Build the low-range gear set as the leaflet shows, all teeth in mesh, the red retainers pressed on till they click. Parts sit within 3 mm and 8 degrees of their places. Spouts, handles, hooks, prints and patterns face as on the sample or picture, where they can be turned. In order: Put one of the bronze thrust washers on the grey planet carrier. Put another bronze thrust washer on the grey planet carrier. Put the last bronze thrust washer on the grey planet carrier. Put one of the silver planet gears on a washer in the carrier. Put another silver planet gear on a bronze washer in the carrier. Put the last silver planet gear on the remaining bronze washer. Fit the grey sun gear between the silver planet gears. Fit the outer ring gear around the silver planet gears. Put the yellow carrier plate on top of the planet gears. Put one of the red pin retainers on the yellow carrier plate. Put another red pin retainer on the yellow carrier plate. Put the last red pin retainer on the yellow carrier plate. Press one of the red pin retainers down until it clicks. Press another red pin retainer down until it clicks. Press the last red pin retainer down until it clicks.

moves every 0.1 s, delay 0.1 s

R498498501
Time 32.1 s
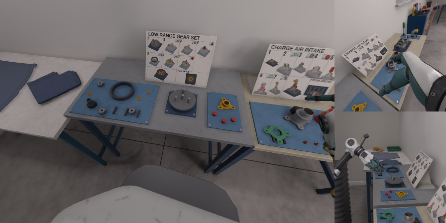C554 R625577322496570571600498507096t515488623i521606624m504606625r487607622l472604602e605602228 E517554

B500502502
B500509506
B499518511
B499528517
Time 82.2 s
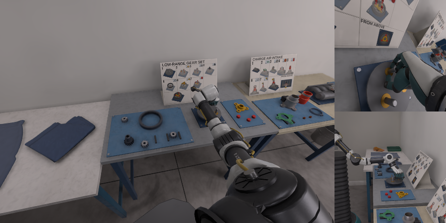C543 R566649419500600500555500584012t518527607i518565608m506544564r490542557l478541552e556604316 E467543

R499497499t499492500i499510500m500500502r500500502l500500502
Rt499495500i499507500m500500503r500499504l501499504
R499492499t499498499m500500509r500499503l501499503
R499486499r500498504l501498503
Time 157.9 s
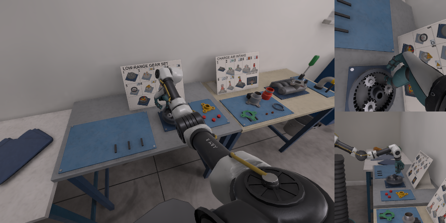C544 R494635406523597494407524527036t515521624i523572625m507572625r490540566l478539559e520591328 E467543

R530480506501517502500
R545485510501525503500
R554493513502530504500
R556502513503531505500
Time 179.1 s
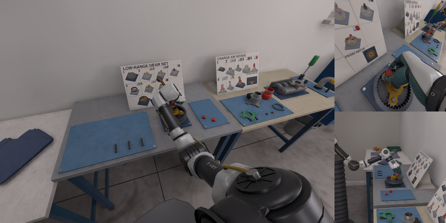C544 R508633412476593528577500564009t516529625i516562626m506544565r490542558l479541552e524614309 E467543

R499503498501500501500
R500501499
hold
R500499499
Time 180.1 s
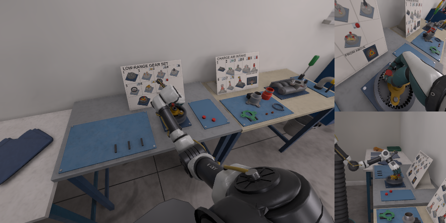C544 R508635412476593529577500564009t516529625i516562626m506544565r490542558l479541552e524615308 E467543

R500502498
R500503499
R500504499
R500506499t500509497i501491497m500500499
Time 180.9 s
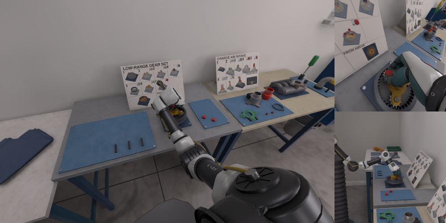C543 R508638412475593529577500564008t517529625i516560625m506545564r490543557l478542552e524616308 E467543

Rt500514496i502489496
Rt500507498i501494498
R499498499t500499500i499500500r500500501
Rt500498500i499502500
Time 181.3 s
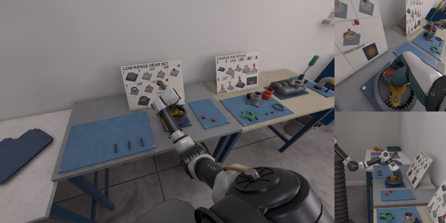C543 R508638412476593529577500564009t517528625i516560625m506544563r490543556l478542551e524616308 E467543

Rt500496500i499504500
Rt500493500i500510500m500500502r500499502l500499501
R500497498t499494500m500497504r500498504l500498504
R500491498t499498500m500499507r499500504l500499503
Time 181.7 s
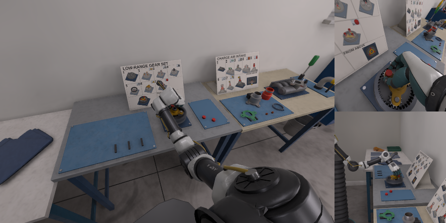C544 R508638412476593529577500564018t516523625i515568625m506544564r490542558l478541552e524615308 E467543

R501481498t499501500m500500506r499500504l501498503
R509473497501502501500m500501506r500500503l501499504
R524473494503507502500m500500502l501500504
R540483490506511504500m500500502r500500502
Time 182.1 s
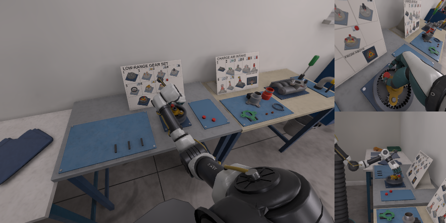C544 R511630411475592531579500562020t515522625i515572625m506543573r490542563l479539558e527615309 E467543

R550497487508514505500
R554509486509515506500m500501502r500499501l500500501
R555515486510516505500r500499501
R554517486510516505500
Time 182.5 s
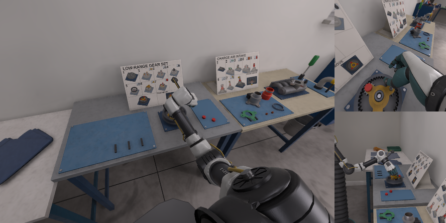C543 R528631408476587543588500548020t515522625i515572625m506543574r490541565l479539559e540618305 E467543

R553518486510516504500r500499501
R551518487509516503500
R547520488509514503500
R540521490508512502500
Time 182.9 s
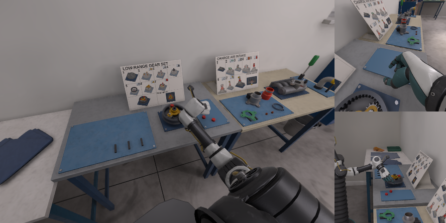C543 R548638404482579558596500529020t515522625i515572625m506544574r490540566l479539560e559619296 E467543

R531522492506509501500
R519519494504507501500
R509517496
R502511498
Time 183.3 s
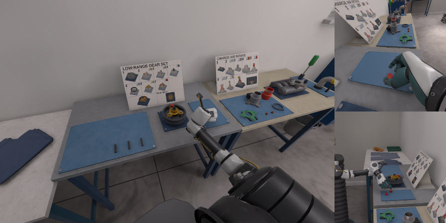C543 R559647402488574566598500518020t515522625i515572625m506544574r490540566l479539560e568619290 E467543

R500505499
hold
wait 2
R499500500
R499501500
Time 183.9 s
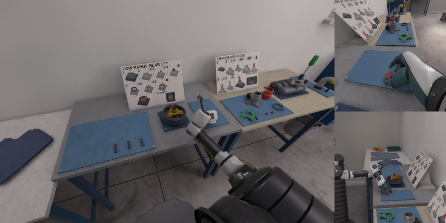C543 R560649402488574566598500518020t515522625i515572625m506544574r490540566l479539560e567619290 E467543

hold
hold
R499499499
hold
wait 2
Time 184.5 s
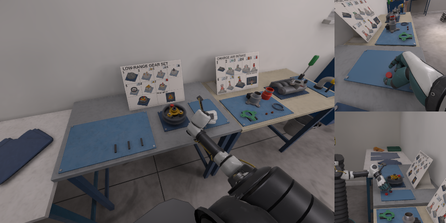C543 R559650402488574566598500518020t515522625i515572625m506544574r490540566l479539560e567619290 E467543

R499502499
R498505499
R498507499
R498505499
R499504499
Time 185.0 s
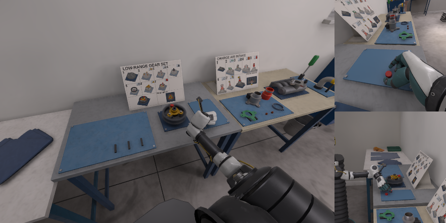C543 R559652402488574566598500518020t515522625i515572625m506544574r490540566l479539560e566620289 E467543

R499504499
hold
hold
hold
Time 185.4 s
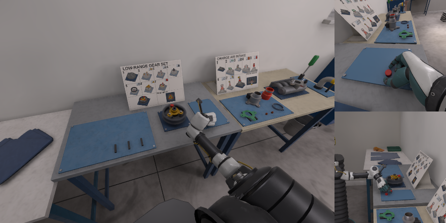C543 R559654402488574566598500518020t516523625i516572625m506544574r490540566l479539560e565620289 E467543

Rt499500500
Rt499506500i500495500
hold
Rt499506500i500495500
Rt499506500i500495500
Ri500495500
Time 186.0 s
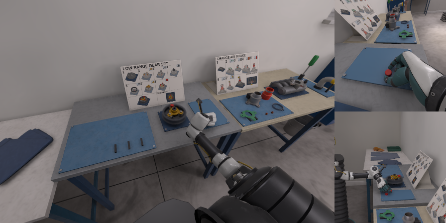C543 R559654402488574566598500518013t516528625i516567626m506544574r490540566l479539560e565620289 E467543

Rt499506500i500494500
Rt499504499i500496499
Rt500510497i501491497m500500498r500500498l500500498
Rt500515495i502486495m500500497r500500497l501500497
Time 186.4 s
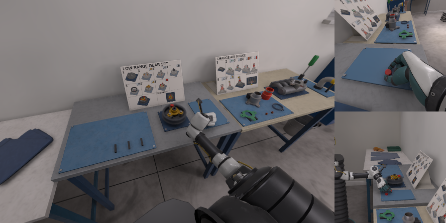C543 R559653402488574566598500518009t516530625i516565626m506544574r490540566l479539560e565620289 E467543

Rm500500497r500500497
Rt500516495i502485496m500500497r500500497l501501497
R500496500m500500497r500500497
R500491500m500500497r500500497l500500498
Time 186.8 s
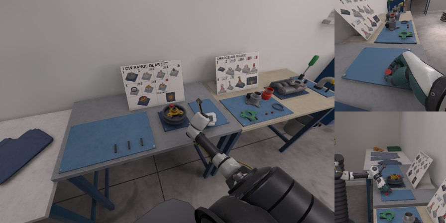C543 R559654402488574566598500518007t517532625i516563626m506544570r490540562l479540556e565620289 E467543

R499484500t500513496i501487496m500500497r500500497l500500498
R499480499t500509497i501491497m500500497l500500498
R499485499t500507498i501493498m500500497r500501498l500501498
Rt500508498m500500497
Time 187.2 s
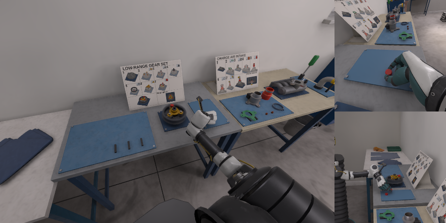C543 R559649402488574566598500518008t516531625i515563626m507544567r490540559l479540553e567619290 E467543

Rm500500499r500502500
R499498500
hold
R499498499
R498497499
R492490498500496500500
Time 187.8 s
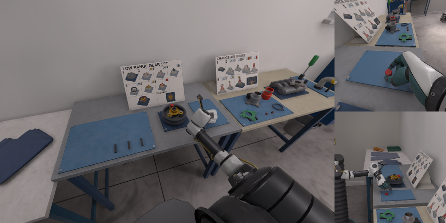C543 R559648402488574566598500518008t515531625i515564626m507544565r490542558l478541552e567619290 E467543

R484482498500491500500
R472477497500484500500
R461476497500479500500
R452476497500475500500
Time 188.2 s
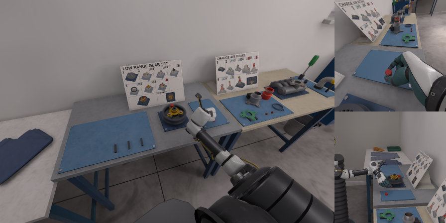C543 R552642401479574563595501531008t515531625i515564626m507544565r490542558l478541552e569618289 E467543

R449477497500473500500
R451479497500473500500t501509498
R454482497500474500500
R460487498500478501500t501511497i501491497m500500499r499501499
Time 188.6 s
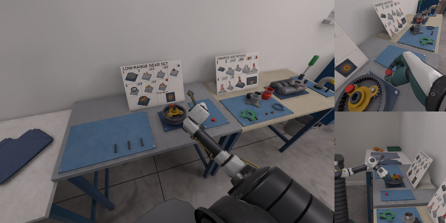C543 R535635400462575554582500557008t515531625i515564626m507544565r490542558l478541552e569618289 E467543

R467492498500482501500t501509498i501492498l500501499
R478498498500488500500t501508498i501493498
R488502498l501500500
R495504499500498500500m500500501
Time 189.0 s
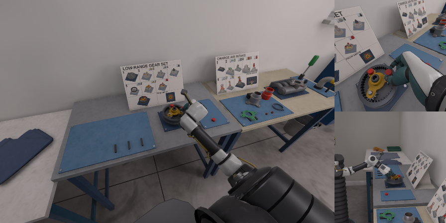C543 R522632399449574543565501576008t516531625i515564625m507544564r490543557l478542552e567619290 E467543

R498503500r500499500
hold
R500500499
R500500499
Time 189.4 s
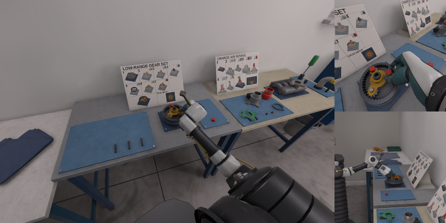C543 R521634399448574542564501577008t516531625i515564625m507544565r490542558l479541552e566620290 E467543

hold
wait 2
R499499499
R499500498
R499502498
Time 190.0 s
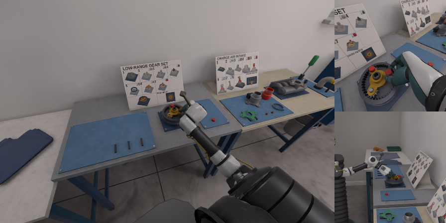C543 R521634399448574542564501577008t516531625i515564625m507544565r490542558l479541552e566620289 E467543

R499503499
R499503499
R499503499
R499503499
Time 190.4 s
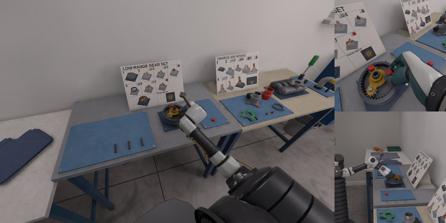C543 R521636399448575542564501577008t516531625i515564625m507544565r490542558l479541552e565621289 E467543

R499504499
hold
hold
hold
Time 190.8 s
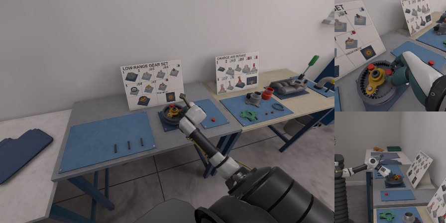C543 R521637399448574542564501577008t516531625i515564625m507544565r490542558l479541552e565621288 E467543

Rt500506499i501494499
Rt500502500i500498500
R499497499t500499500i500501500
Rt500497500i500503500
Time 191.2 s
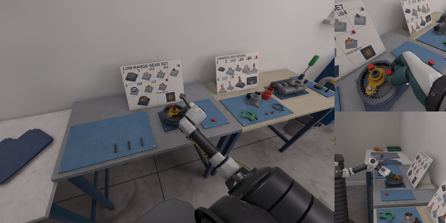C543 R521637399448574542564501577009t516531625i515565626m507544565r490542558l479541552e565621288 E467543

Rt500495500i500505500
R500496500t500492499i500507499m500499503r500498503l500499503
R504488499500502500500t499494499i500503499m500500506r501497504
R510480499500505500500i500501500m500500506r500499506
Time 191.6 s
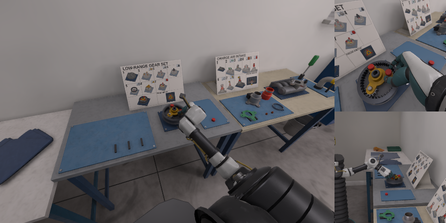C543 R521637399448575542564501577018t516524625i515571625m507544567r490541559l478540554e565620289 E467543

R526484497501513500500m500500505l501498503
R543495495500521500500m499500503r500501503l501498503
R555506494500528500500r500500502
R559511495500529500500m500500501l500500502
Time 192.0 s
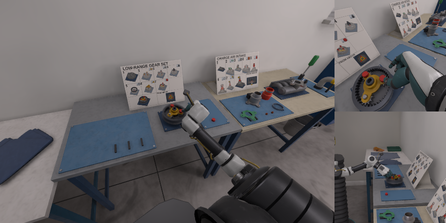C543 R533633398457574551577501563020t515522624i515572626m506544573r490540565l479538557e573616289 E467543

R559514495500530499500m500500501r500500501
R557515496500529499500
R555516496500529499500l500501501
R551516497500526499500
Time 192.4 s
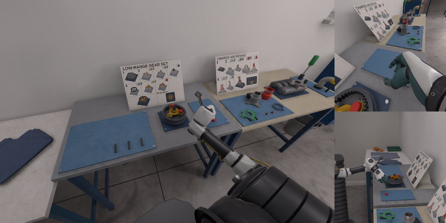C543 R555639397479574564595501530020t515522624i515572626m506544574r490540566l479538559e578614288 E467543

R543517497500522499500
R533518498500517499500
R519517498500511500500
R509514498500506500500
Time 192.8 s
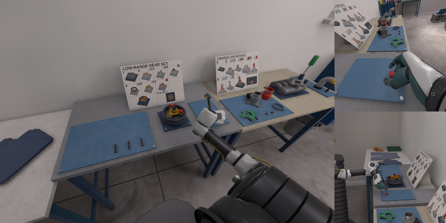C543 R572646397497574567600500504020t515522624i515572626m506544574r490540566l479539560e576614289 E467543

R502508499
hold
hold
hold
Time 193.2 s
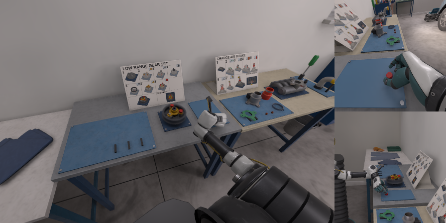C543 R573649396500574567600500501020t515522624i515572626m506544574r490540566l479539560e575615289 E467543

hold
hold
hold
R499498500
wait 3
R499503499
R499507499
R499509499
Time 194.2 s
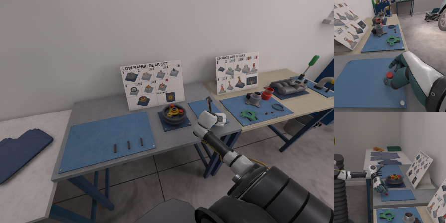C543 R573650396499575567600500501020t515522624i515572626m506544574r490540566l479539560e574616288 E467543

R500507500
R499506499
R499505499
R499503499
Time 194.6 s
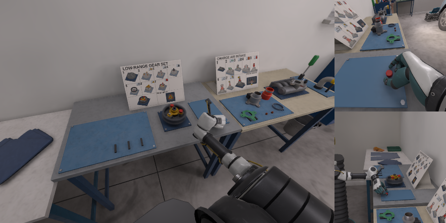C543 R573653396499574567600500501020t515522624i515572626m506544574r490540566l479539560e573617288 E467543

hold
hold
Rt499504501i499494500
hold
Rt500505500i500494500
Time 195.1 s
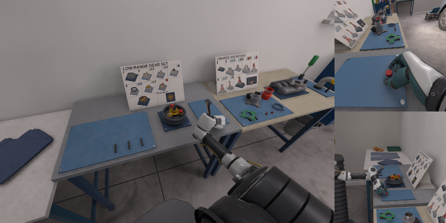C543 R573653397500574567600500501019t516523624i515571626m506544574r490540566l479539560e573617288 E467543

Rt499507499i500493499
Ri500493499
Rt499505500i500494500
Rt499501500i500498500
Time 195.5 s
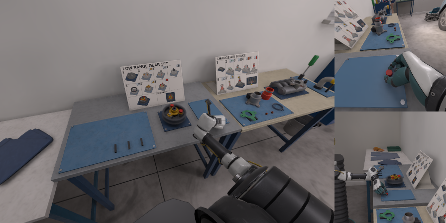C543 R573654397500574567600500501010t516529624i515564625m506544574r490540566l479539560e573617288 E467543

Rt500506498i501493498m500500499r500500499l500500499
Rt500512496i502488495m500500497r500500497l501500497
Rt500514495i502487495
R500499499t500515496i502487496m500500497r500500497l501501497
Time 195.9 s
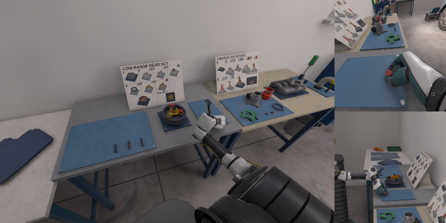C543 R573654397499574567600500501008t516530624i516561625m506544572r490540564l479539558e573617288 E467543

R500496499t500514496m500500497r500500497
R500491499m500500497r500500497l500500498
R499484500t501512497i502489497m500500497r500500497l500500498
R499480500t501507498i501493498m500500497l500500498
